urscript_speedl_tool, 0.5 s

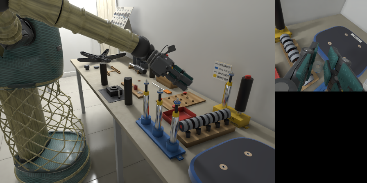R 188 278 696, 78 55 -29, -35 1 -94, 23. Base. Camera 561, 0 42 91, 100 0 0

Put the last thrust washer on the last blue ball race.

speedl(in_tool([0.018, 0.134, 0.004, -0.09, -0.02, 0.06]), a=5)
rq_move(207)
set_base([0.000, 0.000, 0.000])
